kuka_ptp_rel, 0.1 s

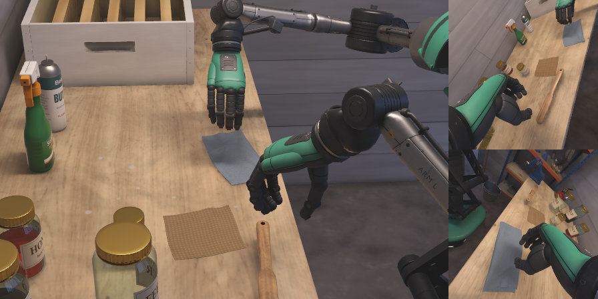R joints 59 68 -40 88 111 -91 -71, 470 -343 968, 0 0 -100, 5 100 0, 32, tips 15 24 124, 21 70 126, 4 71 126, -12 71 122, -28 73 110. L joints 90 63 -58 122 89 -78 19, 446 147 1097, 1 0 -100, -77 64 -1, 32, tips 15 -23 124, 21 -71 125, 4 -71 125, -12 -71 122, -27 -73 109. Torso joints 243. Camera 624 927 1664, -9 -85 -52, -100 9 2

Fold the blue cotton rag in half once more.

R: PTP_REL {A1 0.99, A2 -1.94, A3 -0.43, A4 -1.29, A5 -0.52, A6 -2.91, A7 -3.31}
R: GRIP(31.6)
